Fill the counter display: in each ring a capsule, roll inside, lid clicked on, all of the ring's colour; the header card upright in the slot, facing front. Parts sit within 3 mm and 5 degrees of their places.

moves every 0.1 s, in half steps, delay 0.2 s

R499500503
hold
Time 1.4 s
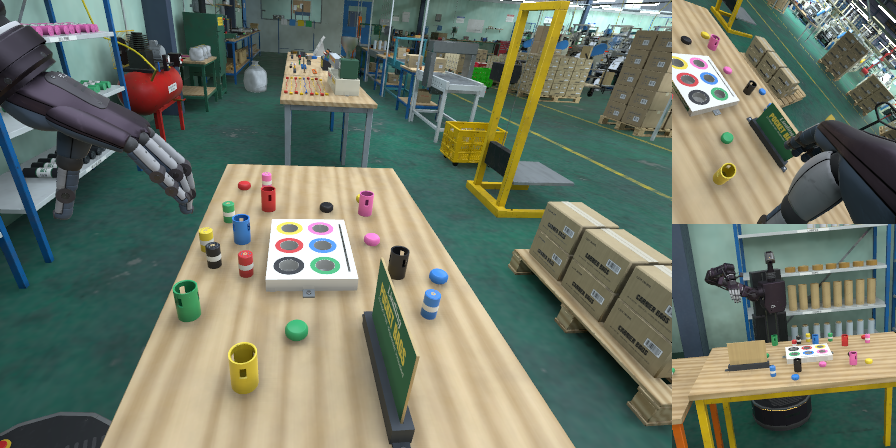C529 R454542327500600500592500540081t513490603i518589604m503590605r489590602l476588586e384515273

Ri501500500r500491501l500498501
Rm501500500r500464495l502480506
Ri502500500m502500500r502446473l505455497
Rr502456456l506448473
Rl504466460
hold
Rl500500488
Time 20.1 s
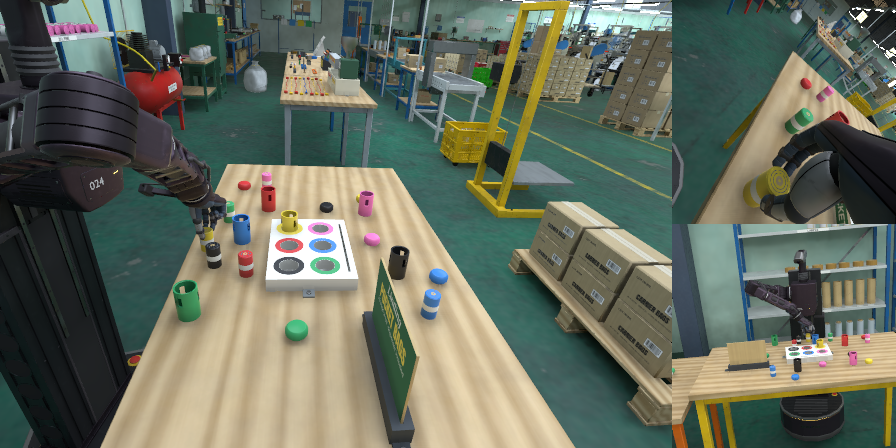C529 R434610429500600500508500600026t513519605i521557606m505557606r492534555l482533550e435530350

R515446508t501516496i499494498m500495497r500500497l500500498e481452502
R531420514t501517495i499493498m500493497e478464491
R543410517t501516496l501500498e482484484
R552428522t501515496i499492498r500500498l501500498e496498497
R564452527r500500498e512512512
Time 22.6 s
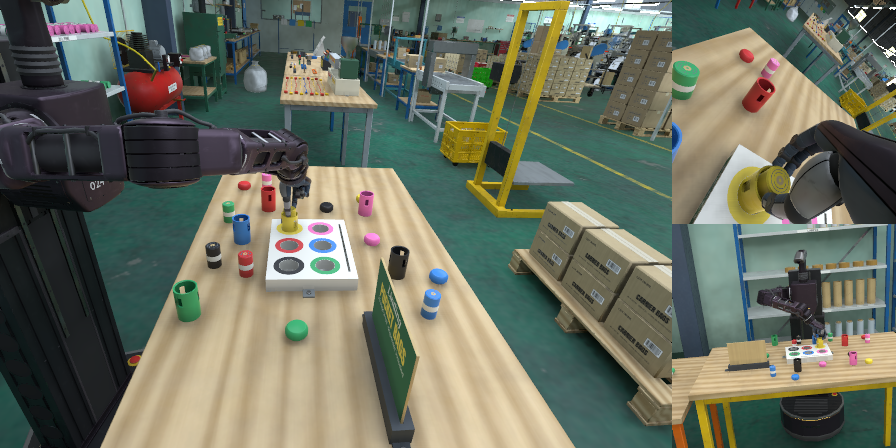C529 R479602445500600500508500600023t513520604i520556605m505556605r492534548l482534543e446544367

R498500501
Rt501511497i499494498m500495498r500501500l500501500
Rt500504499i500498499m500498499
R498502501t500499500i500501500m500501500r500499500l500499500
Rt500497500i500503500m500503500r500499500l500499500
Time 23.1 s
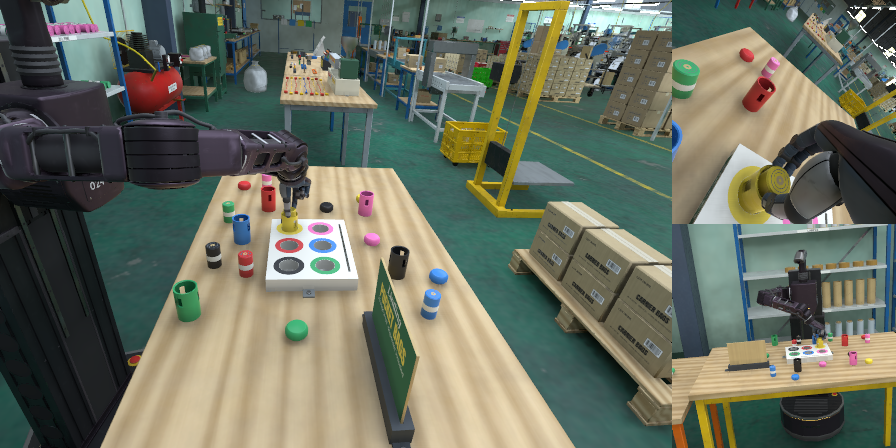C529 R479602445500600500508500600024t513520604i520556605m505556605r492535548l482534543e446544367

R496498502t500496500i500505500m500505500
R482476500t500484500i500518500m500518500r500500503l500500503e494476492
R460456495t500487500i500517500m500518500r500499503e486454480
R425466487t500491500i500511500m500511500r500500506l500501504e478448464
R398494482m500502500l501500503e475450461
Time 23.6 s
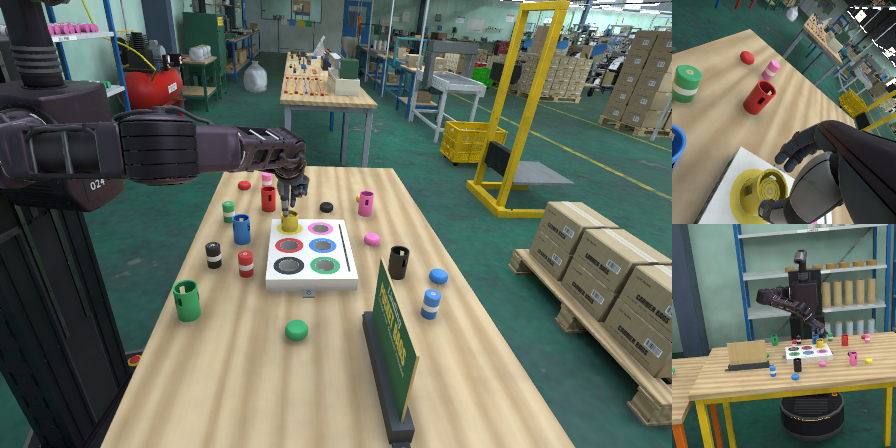C529 R476598445500600500508500600052t512507605i520571605m506572605r492534550l482533545e444540365

R389512480i500499500l501499503e474450468
R397518483r500500502e476452483
R433514490
R474506497l500500501
hold
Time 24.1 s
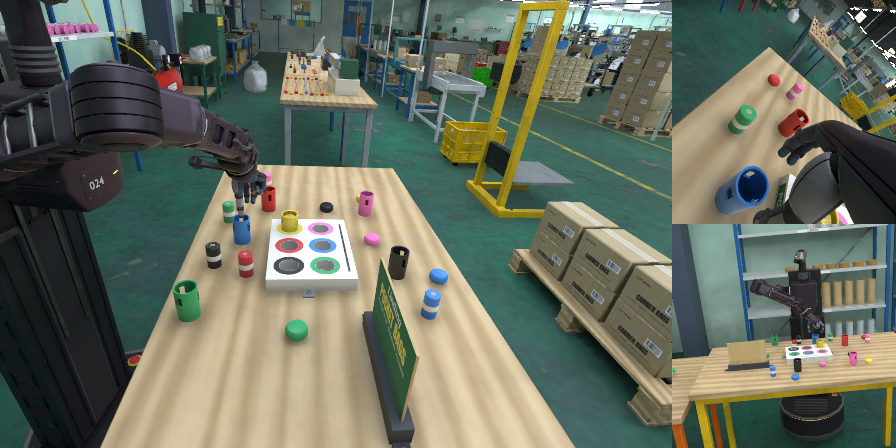C529 R452599440500600500508500600057t512505604i520574605m505574605r492534555l482533549e438527358

hold
hold
hold
R500498504
hold
hold
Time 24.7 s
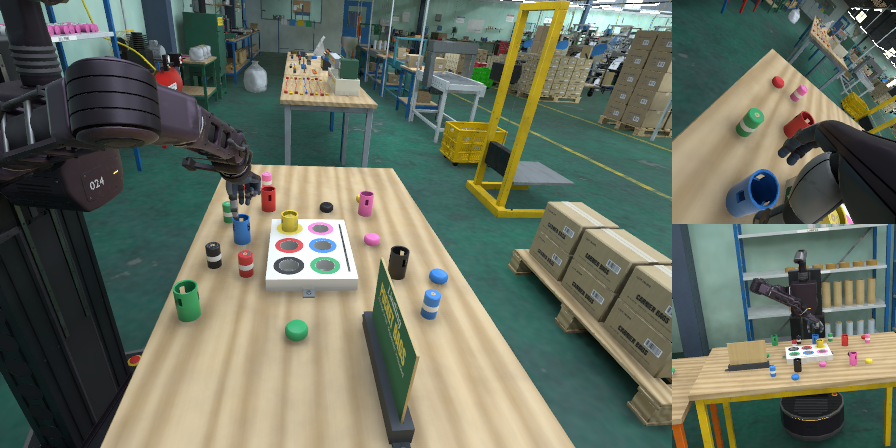C529 R451600440500600500508500600056t512505604i520573605m505574605r492534555l482533550e438527358

hold
R498518501t500505500i500494500m500495500
R496536502
R497538504t500505500m500495500
R499530503t500505500i500495500m500495500
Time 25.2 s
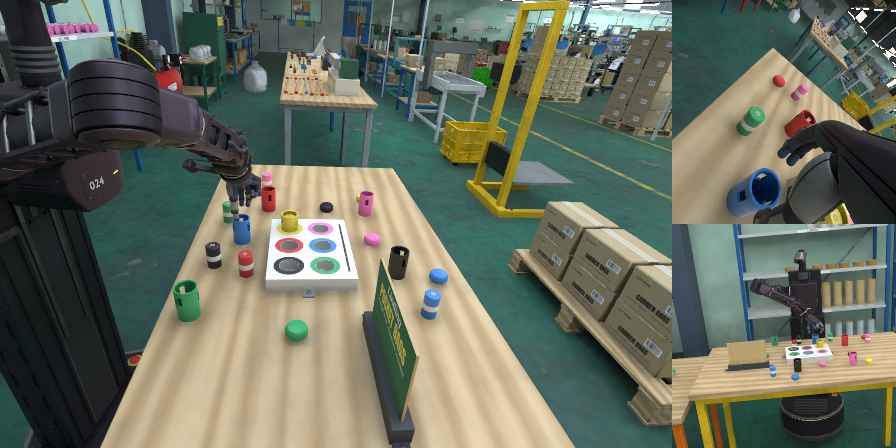C529 R451603440500600500508500600049t512508604i520569605m505570605r492534555l482533550e439529359

R498516501t500504500i500495500m500495500
Rt500504500i500495500m500495500
Rt500504500i500495500m500495500
R499498503t500504500i500495500m500495500
Rt500499500i500498500m500495500
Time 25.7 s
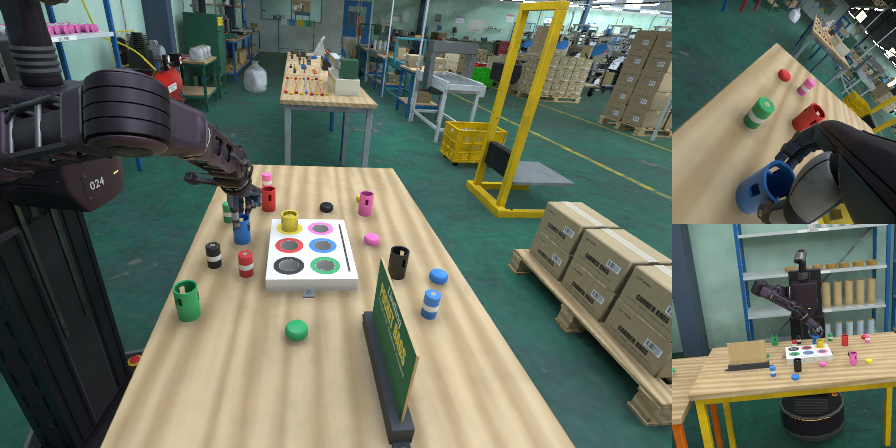C529 R451607440500600500508500600038t513513605i520563605m505563605r492534555l482533550e440530360

R501496502t500506499m500498499
R508476494t501513498i499496499m500496498r500500498l500500498
R518456482t501519497i499493499m500495498
R537450465t501517497i499492498m500493498r500500497l501500498
R556458451t501517497i499490498m500491498l501501498e483522450
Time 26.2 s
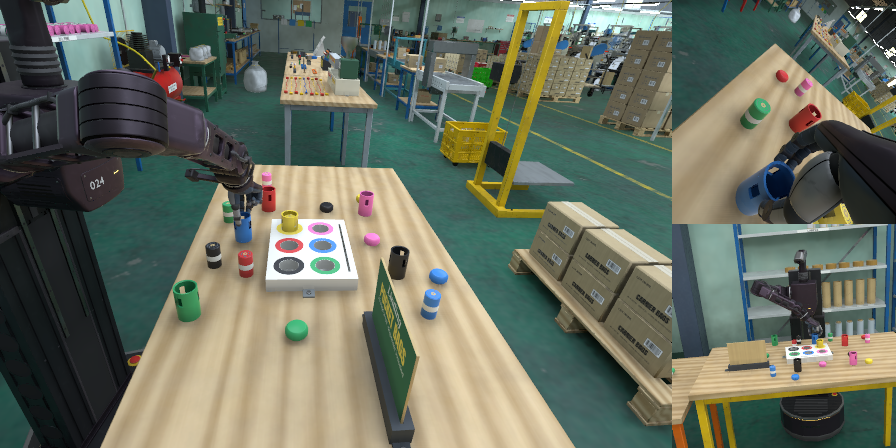C529 R453603438500600500508500600035t513515604i520561605m505562605r492534554l482533549e439531357

R574470450r500500498e489526463
R583478456r500500498l500500498e497528479
R589486469r500500498l500500498e509532500
R592492479e518530518
R594494493i499491498r500500498l500500498
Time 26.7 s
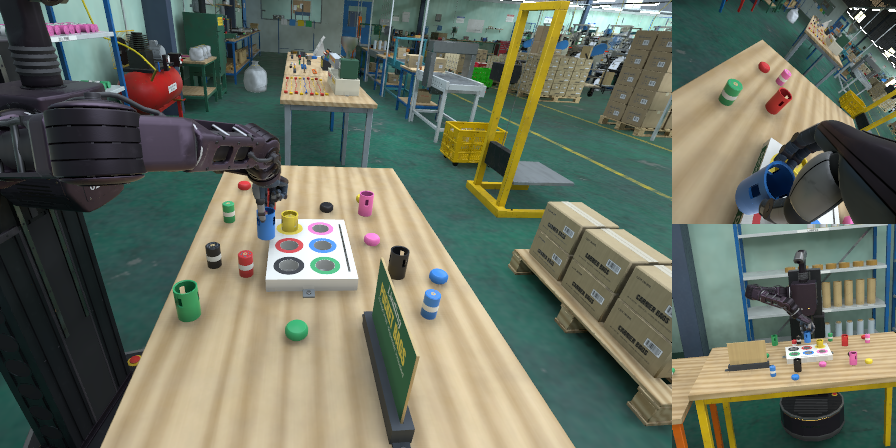C529 R473595426500600500508500600034t512515605i520561605m506562605r492533551l482533546e437538349

R597494505
R594504517
R586514523t502517496r500501499l500501499
R555512518
R520504510
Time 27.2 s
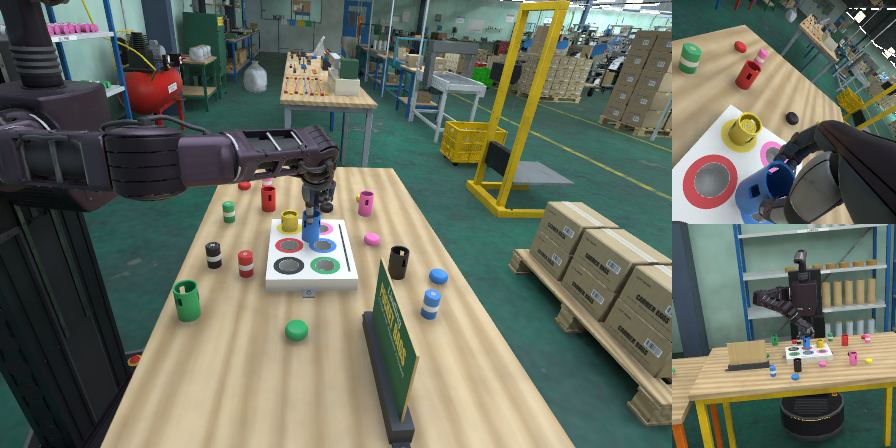C529 R497595427499600500508500600034t512515605i521561605m506562605r492534549l482534544e446547365

Rr499501499l500501499
hold
R499498503499500498500
hold
R499506503r500501499
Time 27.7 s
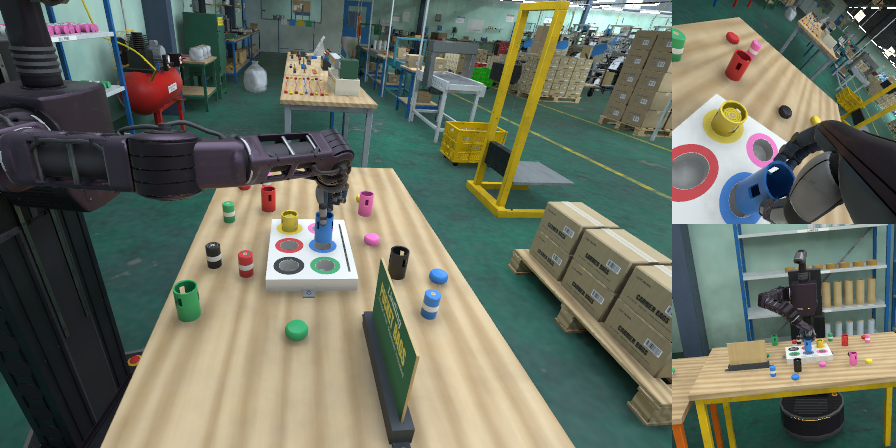C529 R500596428500600500508500600034t513515604i521561605m506561605r491535548l482535543e446548368

R496516502e500500500
R496524502
R498524501
R498526501
R498532501
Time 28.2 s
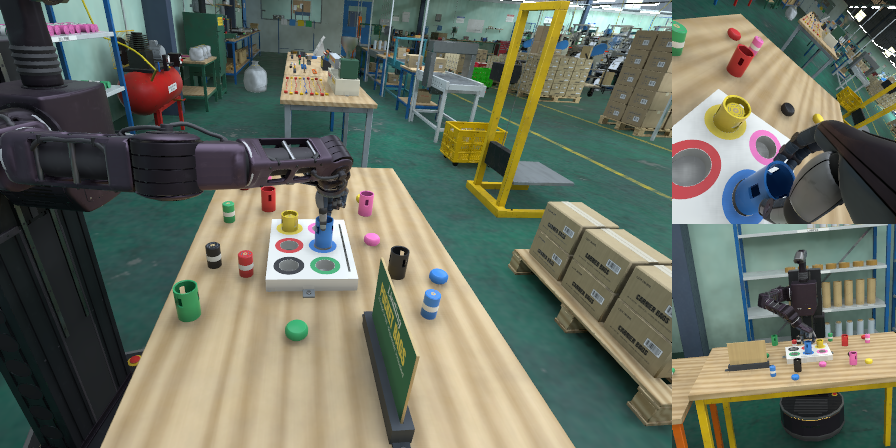C529 R500600428500600500508500600034t513515604i521561605m506561605r491536547l482535542e447549368

R499528503
R497516504
hold
hold
hold
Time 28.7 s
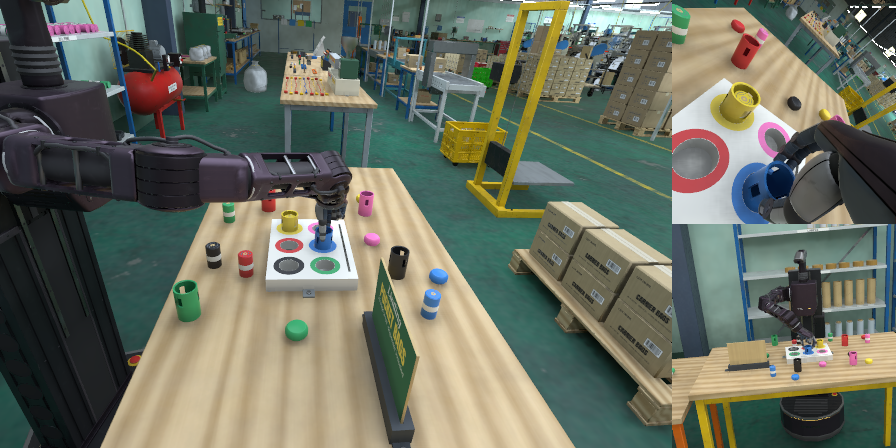C529 R500606428500600500508500600034t513515604i521561605m506561605r491536547l482535542e447553368

hold
hold
R498498501
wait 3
Rt501509499i499496499m500496499
Rt501500500i500499500m500499500
R498500501t500498500i500502500m500502500
R497496504t500496500i500504500m500504500
R495474504t499491500i500512500m500512500r500500501l500500501
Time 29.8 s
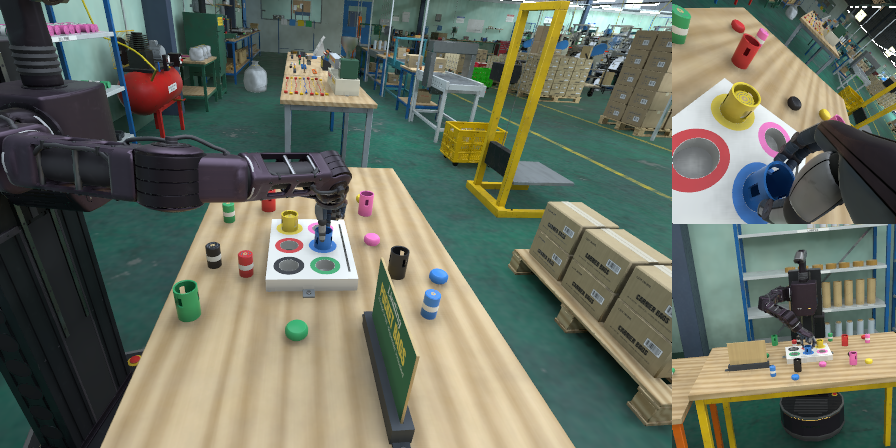C529 R500606428500600500508500600037t513513605i521561605m506562606r491536547l482535542e447552368

R491452513t500491500i500512500m500511500r500498505l500498504
R470458543t500495500i499508500r500499504l500499503
R447478574m500502500l501498505e499466512
R436494590r500500502e503470525
R433498592l501499503e504474531
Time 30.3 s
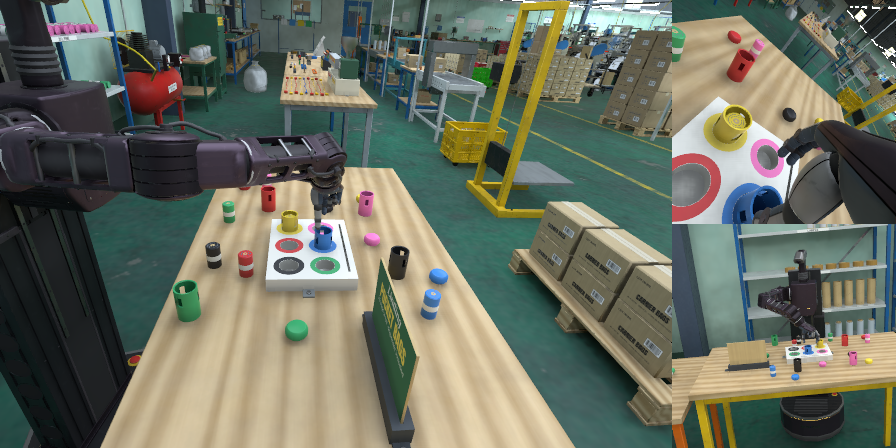C529 R494598436500600500508500600057t513505605i520574605m506574606r492534551l482534546e447546369

R435498591r500500502e503474539
R436498588r500500502l500500501e502472546
R437498587l500500501e501474553
R437498587r500500502e499474558
R437498587
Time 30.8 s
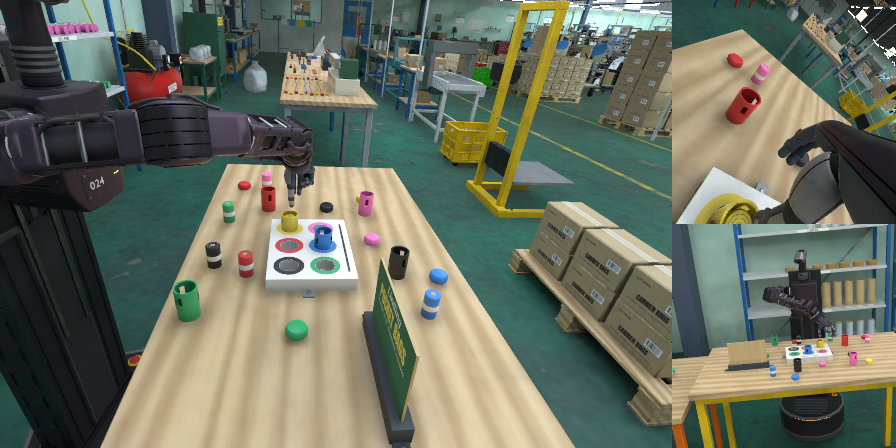C529 R478598459500600499508500600056t513505605i520574605m506574606r492534554l482532549e447539380

R436500585e498492561
R436506585e500514560
R442512578e501526557
R462510551e500520538
R487502519e501510515
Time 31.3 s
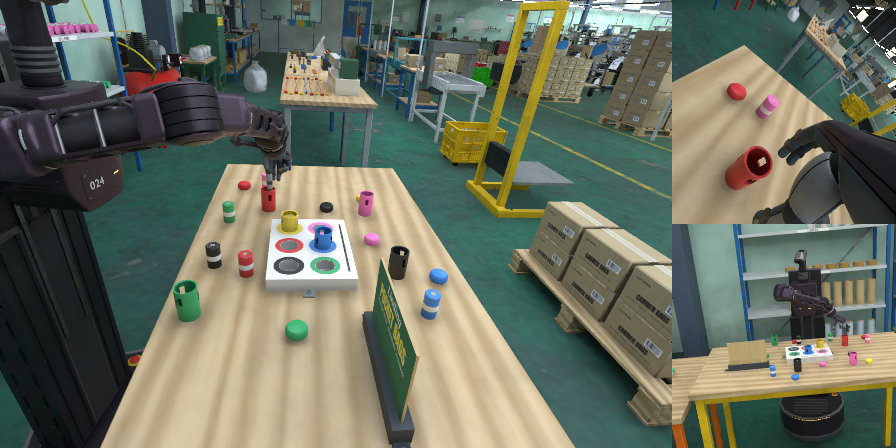C529 R462599481500600499508501600056t513505605i520574605m506574606r492534555l482532550e447539396

R498500501
hold
R497502499t500505500i500495500m500495500
R498518501e504518498
R500532500i500495500m500495500e507538497
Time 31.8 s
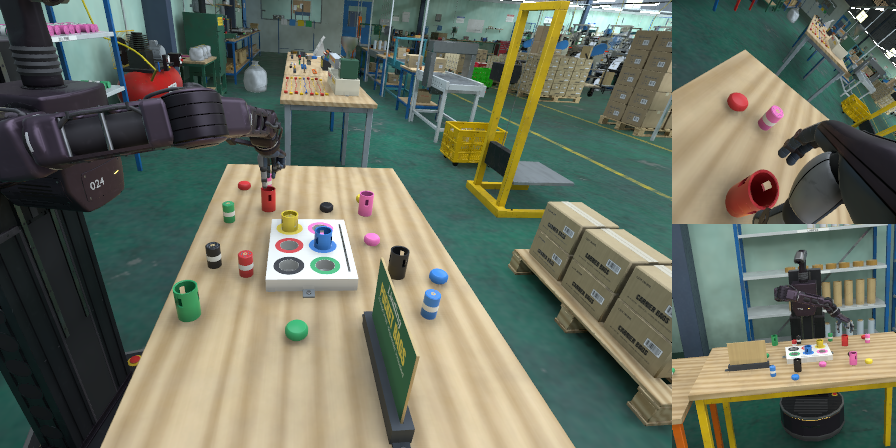C529 R460600484500600500508500600055t513506605i520573605m506573606r492534555l482532550e447540398

R500534500t500504500i500495500m500494500e506542495
R498528501t500504500i500495500m500494500
R497516499t500504500i500495500m500494500
Rt500504500i500495500m500494500
R498500501t500504500i500495500m500494500
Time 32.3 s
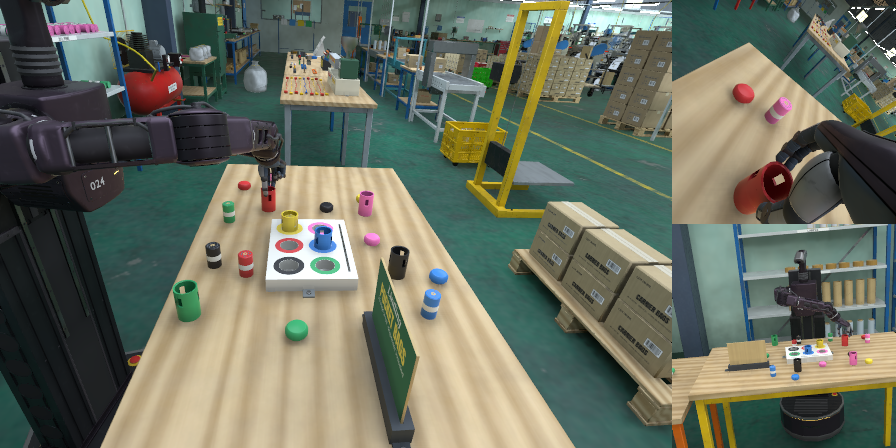C529 R460607484500600500508500600039t513512605i520565605m506563606r492534555l482532550e448547397

Rt500499500i500495500m500499500
Rt500501500i500499500m500498499
R499496498t500508499i500498499m499496498
R502476490t501516498i499495499m499493498r500500498l500500498e503508483
R507454477t501519496i499493498m499491497l501500498e505510469
R518446449r500500498e506514442
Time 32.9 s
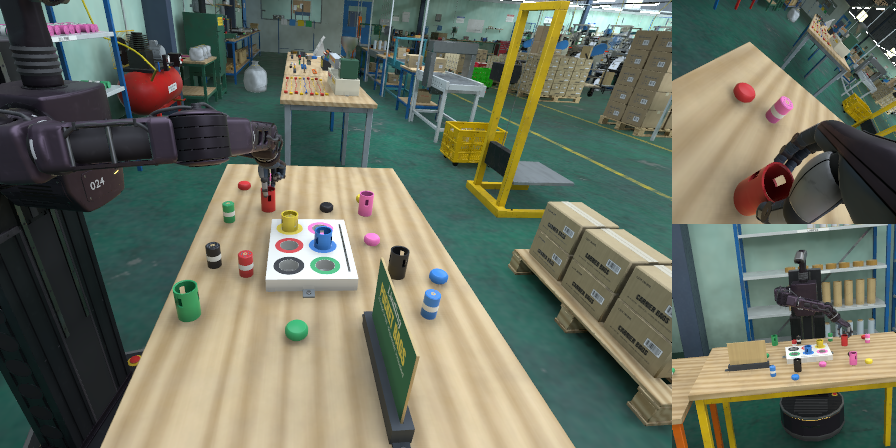C529 R461606483500600500508500600036t513513605i520561605m505561605r492534555l482532550e448548396

R527448425i499491498m500490497r500500498l501501498e503508423
R530450413r500500498e498496417
R530450413t500517497r500500498l500500498e494486421
R530450413e490482427
R531454412r500500498l500500498e486484429
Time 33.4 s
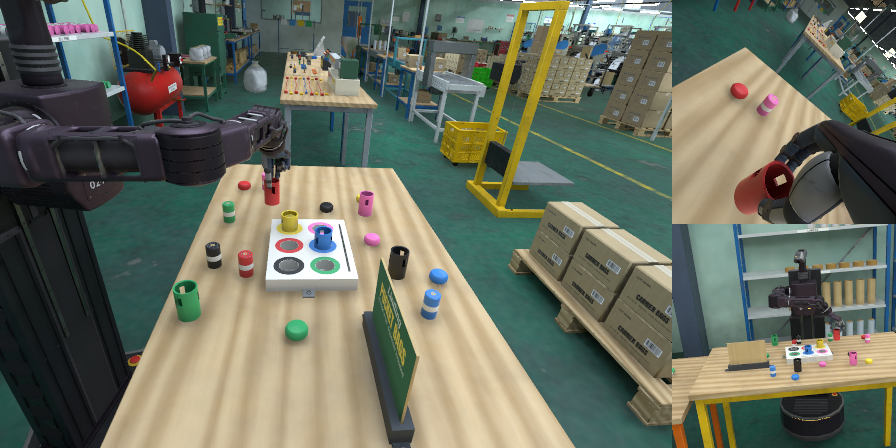C529 R467593467500600500508500600034t513514604i520560605m505560605r492534552l483533547e448548377

R531472408e484498430
R534490404e481504432
R534508404r500501498l500501499
R533518407
R528542420
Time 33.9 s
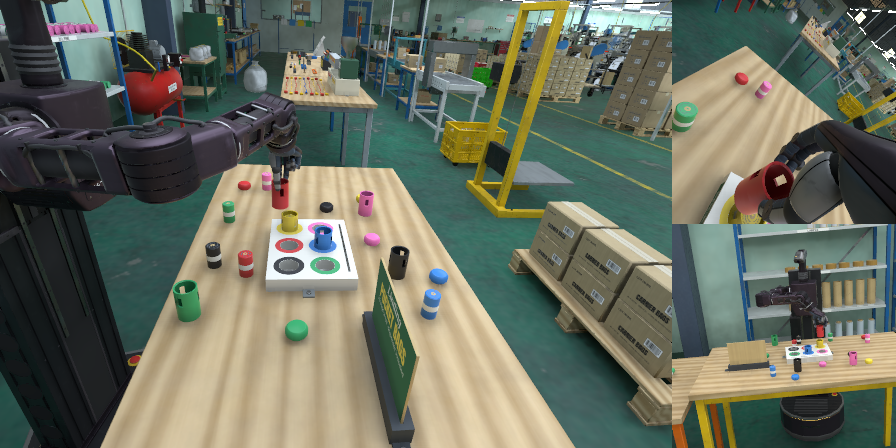C529 R475586442500600500508500600034t513514604i520560605m505560605r492534550l482533545e444548359

R519560442
R510546471r500501499l500501499
R503518492
hold
hold
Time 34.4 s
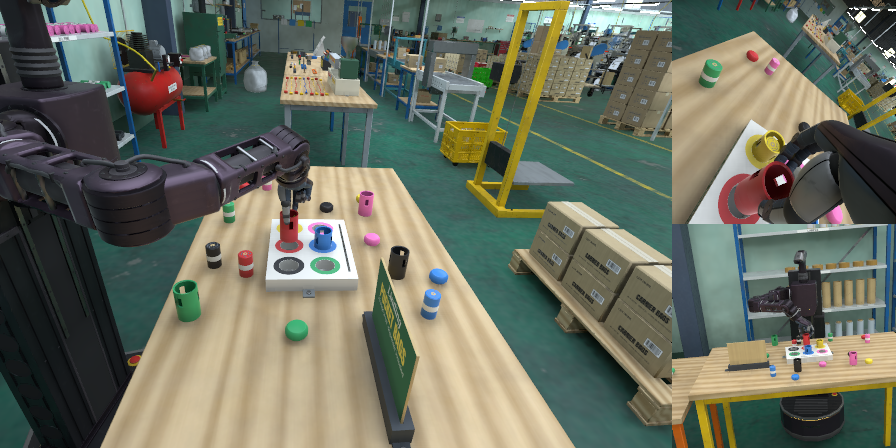C529 R481596426500600500508500600034t513514604i520560605m505560605r492536548l482535543e441555351

R497508504
R497520504
R497524504
R499524503
R499528503e501508502
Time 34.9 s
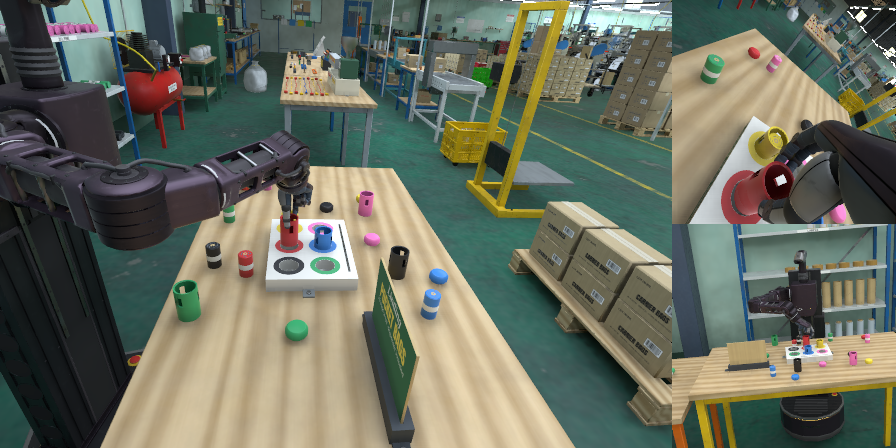C529 R481599426500600500508500600034t513514604i520560605m505560605r492536547l482535543e441557351

R499532503
R498528501
R498510501
hold
hold
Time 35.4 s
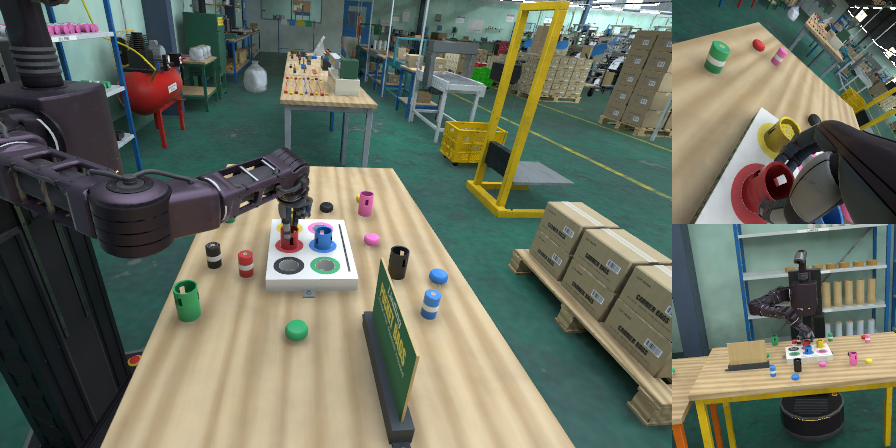C529 R481606426500600500508500600034t512514604i520560605m505560605r492536547l482535543e441560351

Rt500514498i499494499m500493498
R499500503t500505500i500498500m500498500
Rt500499500i500501500m500501500
R498496501t500497500i500503500m500503500
R495472498t500495500i500505500m500505500
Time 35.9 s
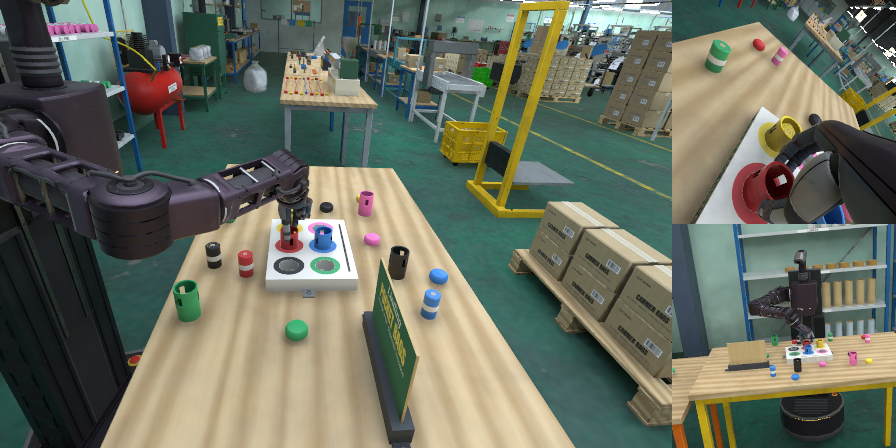C529 R481606426500600500508500600035t512513605i520561605m505561606r492536547l482535543e441560351

R488450494t500495500i500508500m500509500r500500501l500498502
R466458474t500498500i500506500m500506500r500498505l501498503
R443482454r500498505l500499504
R432502441t500501500r500499503l500500503
R432514441r500500502l500500502e447504430
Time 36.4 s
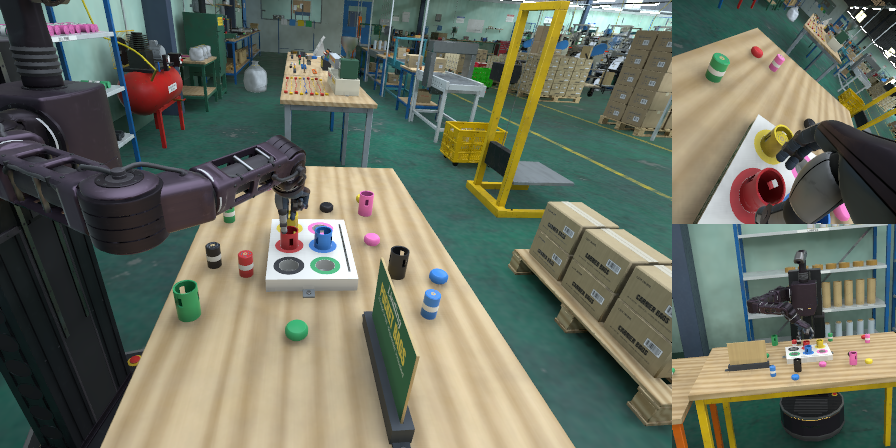C529 R477598422500600500508500600049t512508605i520569605m505569606r492535550l482533545e437556344

R437518446r500500502e449500440
R445516455l500500501
R465510472r500500502l500500501
Rl500500501
Rl500500501
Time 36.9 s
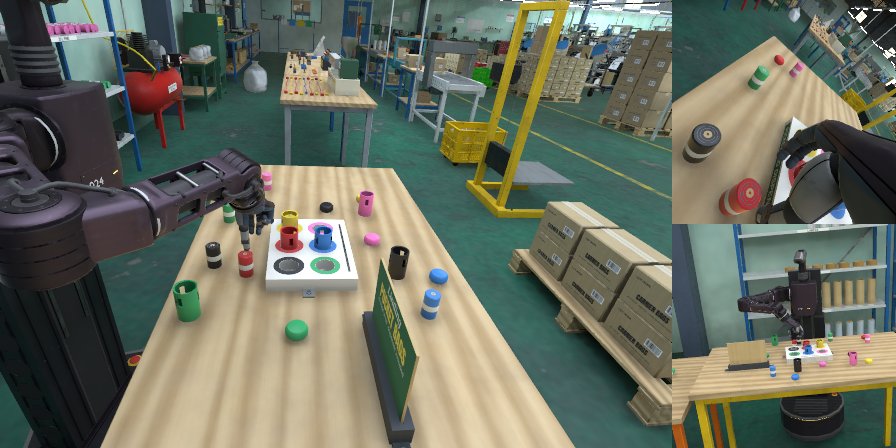C529 R461602408501600500508500600048t512509605i520569605m505569606r492534554l482533548e425557329

Rl501500502
hold
hold
R498518501t500504500i500495500m500495500
R498536501
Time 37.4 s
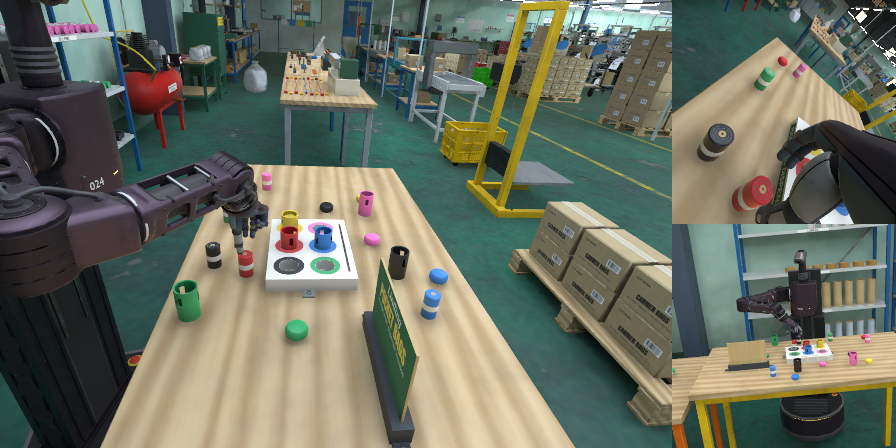C529 R460602407500600500508500600048t512509605i520569605m505569606r492534555l483533550e424557329

R498538501t500504500i500495500m500495500
R499530503t500504500i500495500m500494500
R499514503t500504500i500495500m500494500
Rt500504500i500495500m501494500
Rt500505500i500495500m501494500
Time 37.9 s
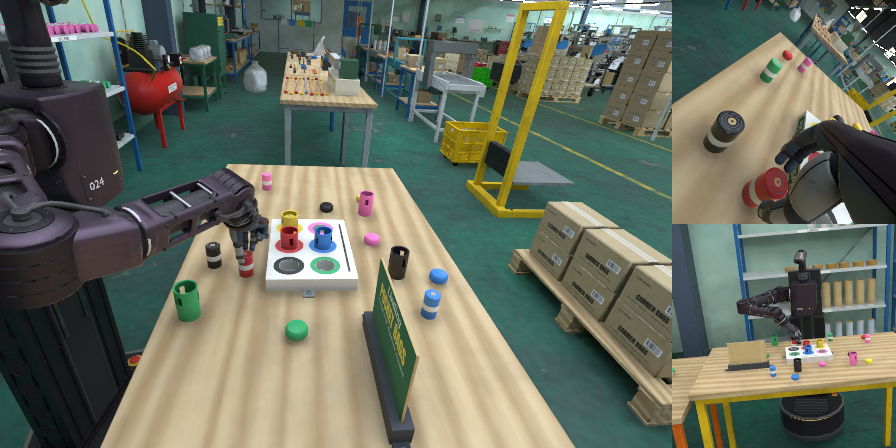C529 R460610407500600500508500600034t512515605i520561605m505561606r492534555l483533550e424561330

Rt500505500i500495500m500494500
Rt500505500i500495500m500494500
R499496503t500500499i500495500m500499499
R506474508t500505499i500499500m500497499
R515450517t501511498i500498499m500495498r500500499l500500499
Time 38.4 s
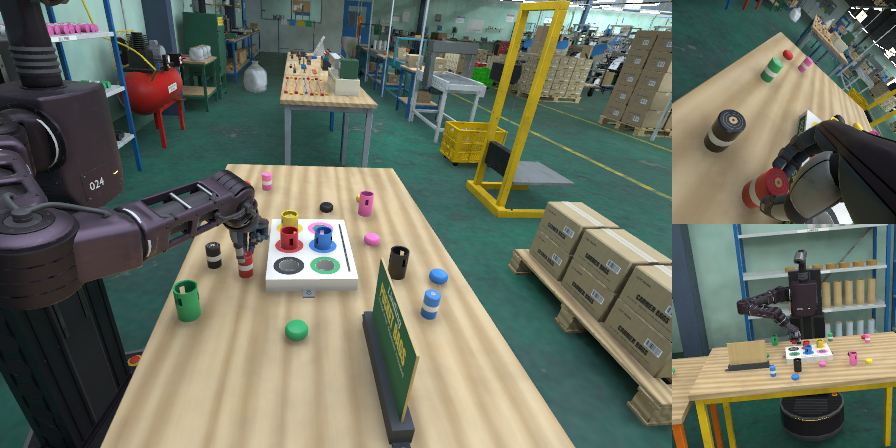C529 R460609407500600500508500600026t512517605i520555606m506555606r492534555l483533550e424561329

R531434532t501517496i499496498m499493497r500500497l500500498
R546426547i499494498m499492497
R554428554l500500498e547460557
R558436557t501514497i499493498m500491497r499500498l500500498
R561464558t501515496r499500498
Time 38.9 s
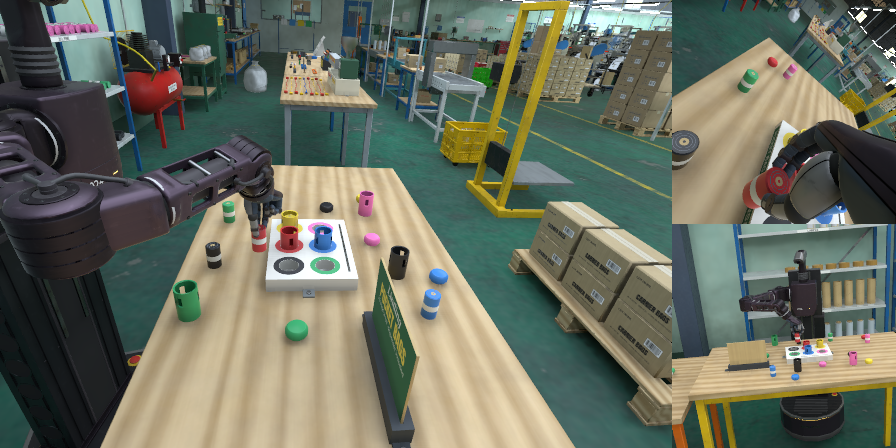C529 R470593416500600500508500600023t513520604i520556605m505555606r492534552l482533548e433553339

R558494557t501516496i499492498r500500498l500500498
R535508537r500500498
Rr500501498l501501498
R498500501
hold
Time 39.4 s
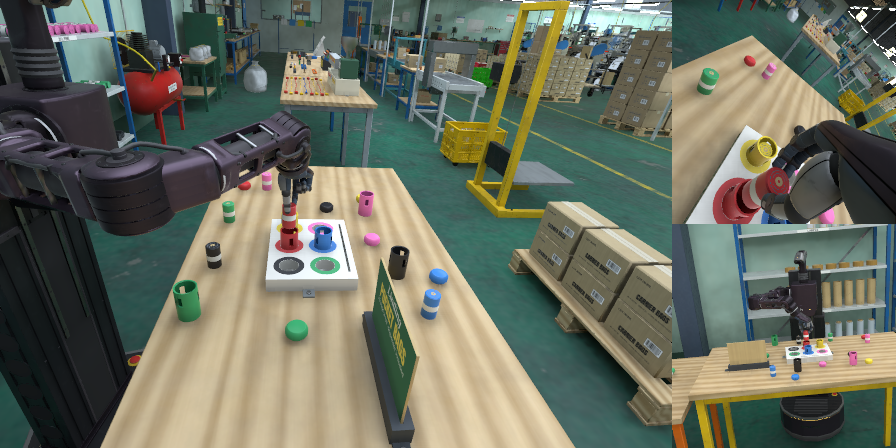C529 R481590426500600500508500600023t513520604i520555605m505555606r492534549l482534545e441552352

R499502503m500491496r500501498l500500498
R500508504
R500514504
R499522503
R498530501
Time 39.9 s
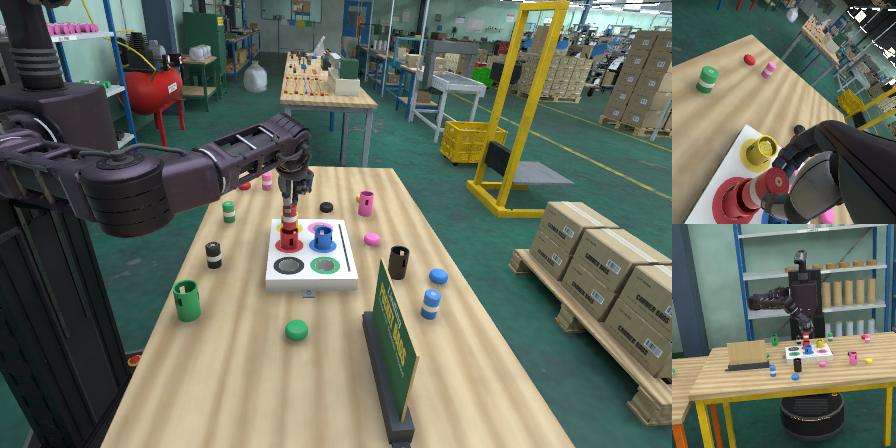C529 R481591426500600500508500600023t513519604i520555605m506555606r492535547l482534543e441552352

R496546502
R497556504e500524500
R499542503
hold
hold
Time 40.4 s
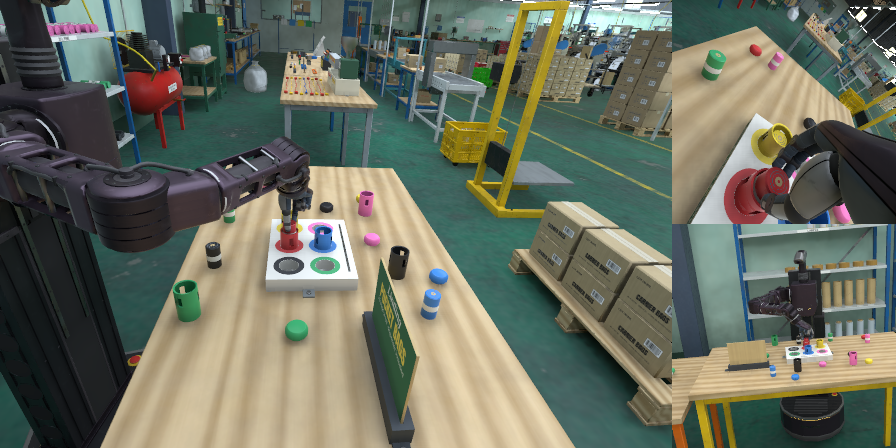C529 R481602426500600500508500600023t513519604i520555605m506555606r492535547l482534543e441558352

hold
R498500501t500508498i500496499m500496498
Rt500499500i500499500m500499500
Rt500498500i500502500m500502500
R496498500t500496500i500505500m500504500
R488476488500502500500t500491500i500512500m500513500r500500501l500500501
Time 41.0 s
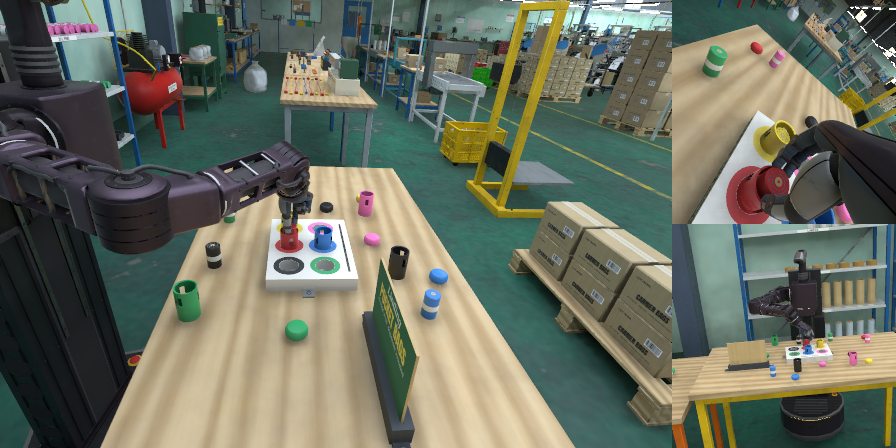C529 R481602426500600500508500600026t513517605i520555605m506555605r492535547l482534543e441558351

R476456474500506500500t500485500i500517500m500520500r500498503l500500503
R459462451500510500500t500490500i500513500m500515500r500499505l500499503
R444482434500514500500m500507500
R437498424500516500500r500500502l501498503
R436502422500516500500t500501500r500500502e430492423
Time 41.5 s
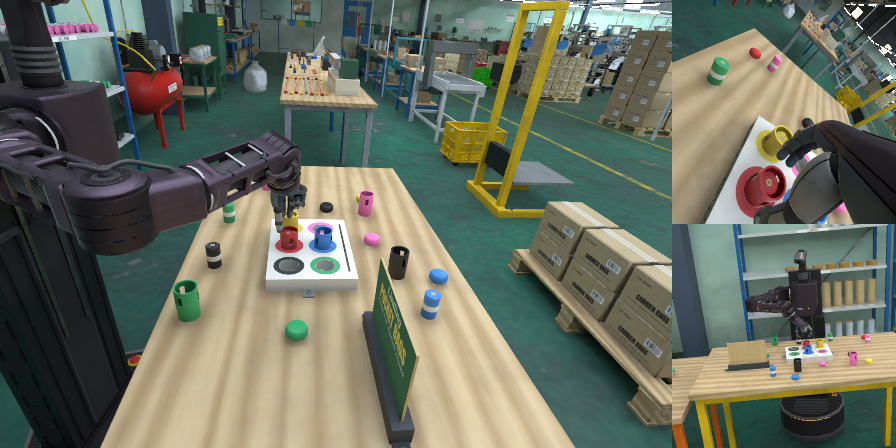C529 R475596418501600500513500599056t513504605i520572605m506574605r492534551l482533546e434554340

R438504425499514503500
R438504425499514503500r500500502l500500501
R440504424498514501500r500500502
R439504423500516500500
R437504424501516502500l500501501
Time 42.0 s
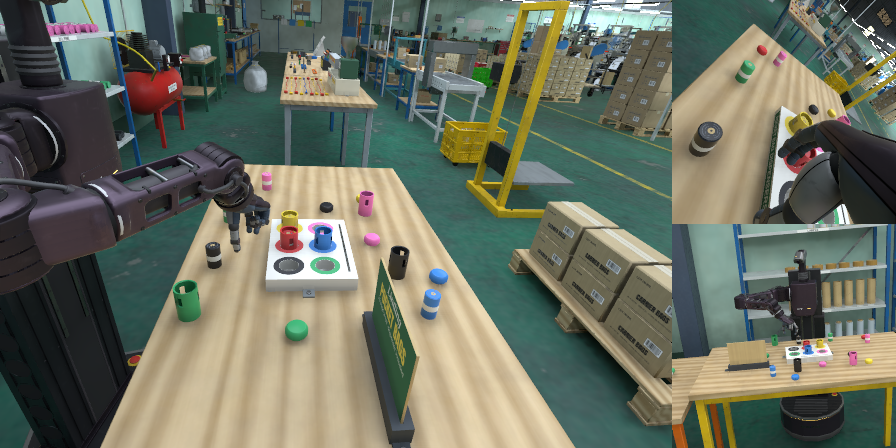C529 R459597398500600500527500596056t513505605i520573605m506574606r492534554l482532548e413554320

R438504425499514503500r500500501
R446510433498512501500
R456514445498512501500l500500501
R474510468
hold
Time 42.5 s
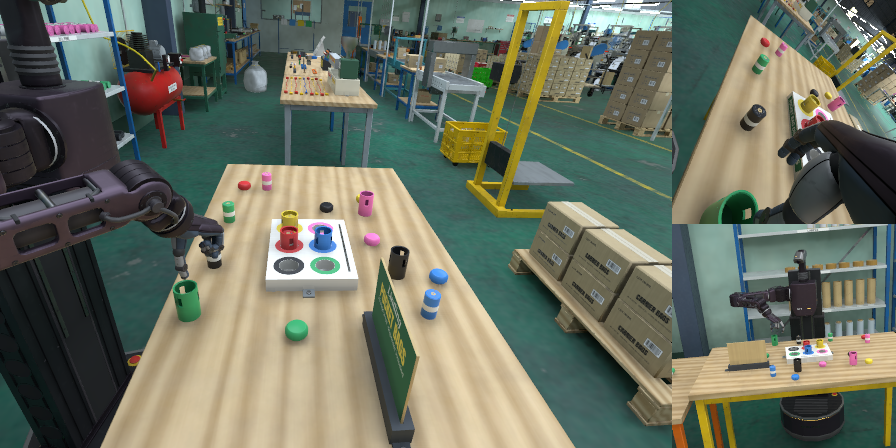C529 R444599378501600500540500592056t513505605i520573605m506574606r492534555l482533550e387555310

hold
R502500504
hold
hold
R499518503t500504500i500495500m500495500
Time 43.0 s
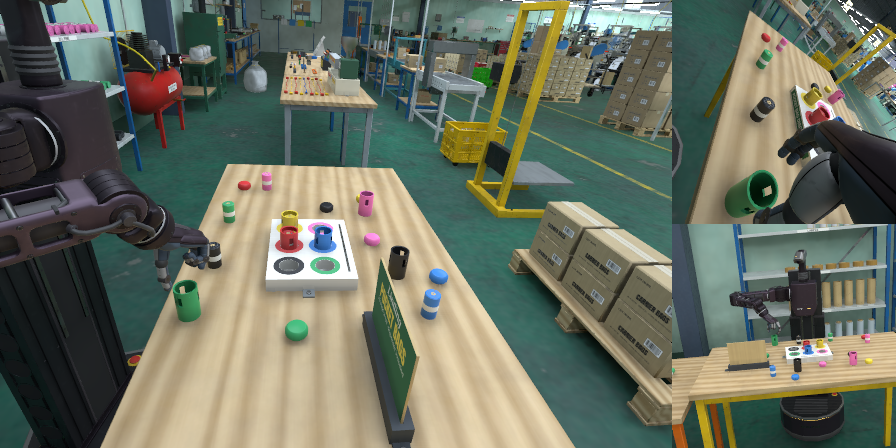C529 R442599375500600500541500591056t513505605i520573605m506574606r492534556l482533550e385555310

R499536503
R500538500t500504500i500495500m500495500
R500528500t500504500i500495500m500495500
R499516503t500504500i500495500m500495500
Rt500504500i500495500m500494500
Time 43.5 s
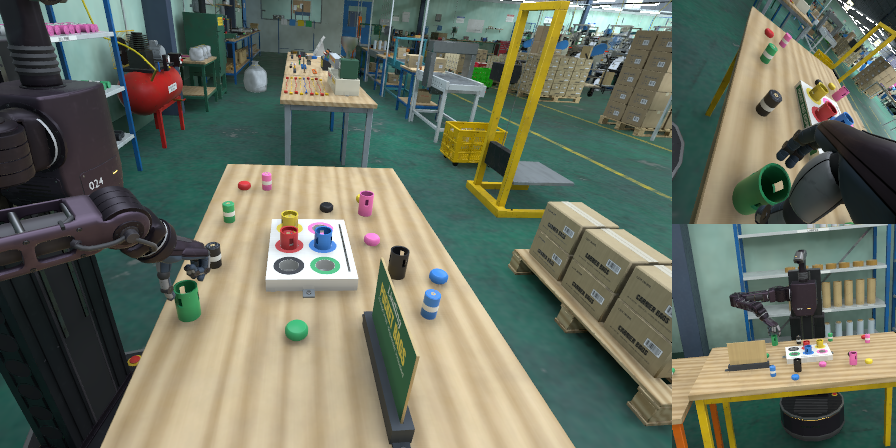C529 R442606375500600500541500591046t513510605i520567605m506568606r492534556l482533550e385557310

Rt500504500i500495500m500494500
Rt500504500i500495500m500494500
Rt500499500i500495500m500497500
R502496504t500503500i500499500m500498499
R512474507t500510498i499497499m500496498r500500499l500500499
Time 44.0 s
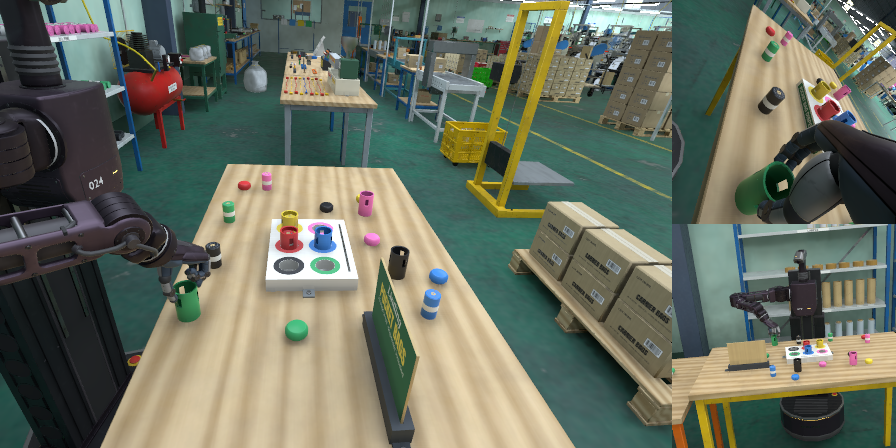C529 R441607375500600500541500591036t513512605i520561606m506561606r492534556l482533550e385557310

R527454516t501518497i499495499m499494498r500500497l501500498
R555456532t501518496i499493498m499492497e561486513
R577470545t501518496i499491498m500490497l501501498e589488524
R589480553t501517497r500500498l501500498e598492538
R592482554r500500498e593494542
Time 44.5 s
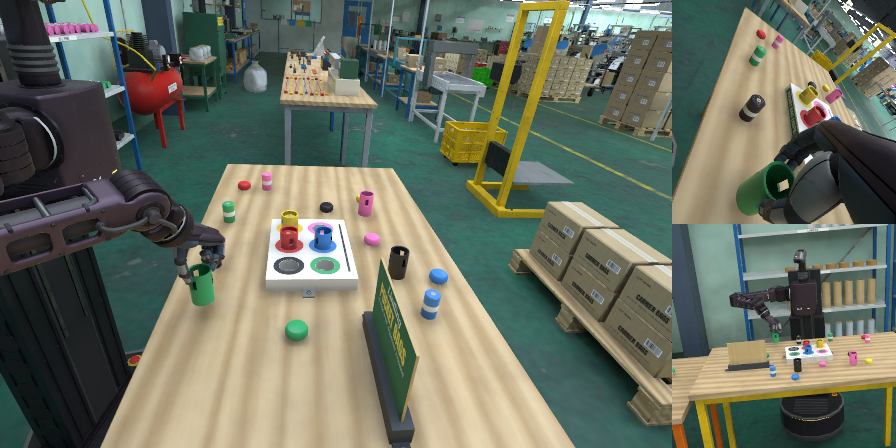C529 R452599381500600500541500591034t513515604i520561605m505561605r492534553l483533548e398555313

R591484552r500500498l500500498e590494550
R591486552e583494554
R592488554r500500498l500500498e579492560
R592490554
R591492552
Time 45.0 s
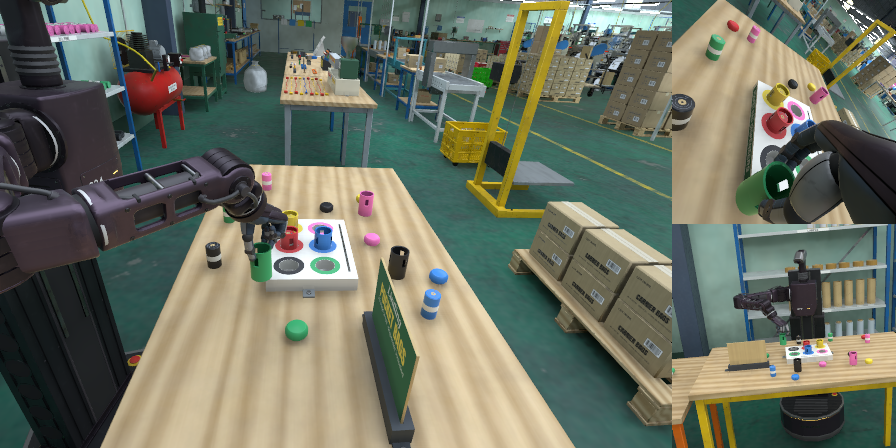C529 R476595394499600500541501591034t513514604i520560605m506561605r492534550l482533545e422553327

R588494551m499491498r499501498l500501499
R588504551
R580514546
R549512530
R516506510r500501499l500501499
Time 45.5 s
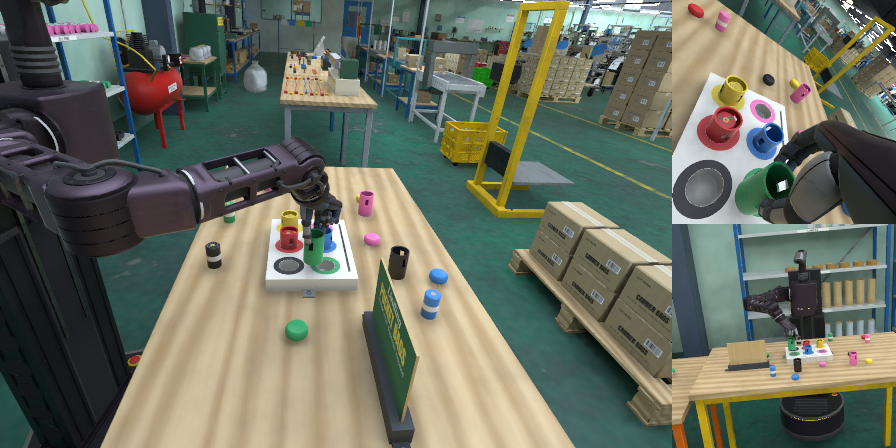C529 R500595407499600500541501591034t513514604i520560605m505561606r491534548l482534544e439554348

hold
hold
R499500503
hold
R499506503
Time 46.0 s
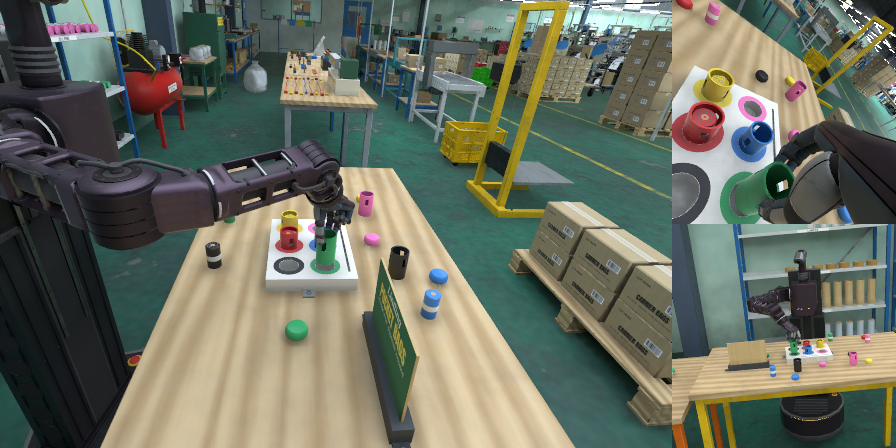C529 R502596408500600500541500591034t513514604i520560605m505561606r492535547l482535543e440555350

R499516503
R499524503
R499524503
R499526503e497510499
R499530503e501508502
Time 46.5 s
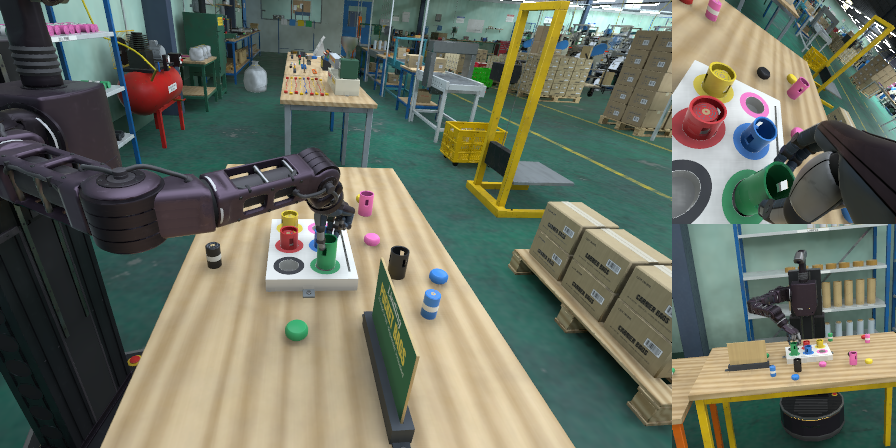C529 R502601409500600500541500591034t513514604i520560605m505561606r492535547l482535543e440557350

R499528503
R498516501
hold
hold
hold
